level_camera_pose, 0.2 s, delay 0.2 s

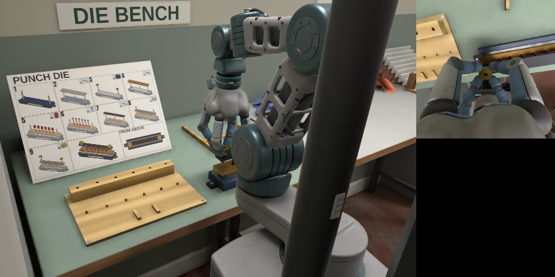R 56 404 772, 0 100 0, 92 0 -38, 26, tips 0 -23 156, 23 0 156, 0 22 156, -23 0 156. Base. Camera 514, 2 44 90, 100 -4 0
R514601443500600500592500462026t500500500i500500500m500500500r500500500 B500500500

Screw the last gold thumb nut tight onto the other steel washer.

R514601443500600500596500471028t500499500i501500500m500501500r499500500
